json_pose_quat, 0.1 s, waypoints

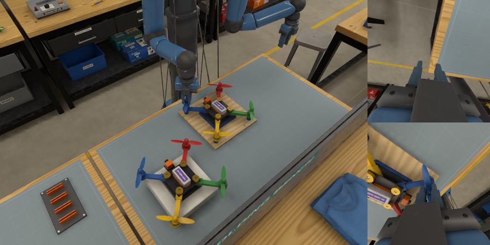R 317 -208 900, 1 0 -100, -56 -83 0, 17. L 191 480 910, 0 0 -100, 18 -98 0, 33. Base. Camera 1003 -582 1720, -55 29 -78, 47 89 0
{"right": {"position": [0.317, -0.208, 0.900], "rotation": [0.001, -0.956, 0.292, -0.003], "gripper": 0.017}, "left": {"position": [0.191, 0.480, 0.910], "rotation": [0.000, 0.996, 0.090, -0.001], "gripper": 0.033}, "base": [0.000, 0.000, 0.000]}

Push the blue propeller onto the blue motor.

{"right": {"position": [0.317, -0.207, 0.892], "gripper": 0.000}, "left": {"rotation": [0.000, 0.996, 0.091, 0.000]}, "base": [0.000, 0.001, 0.001]}
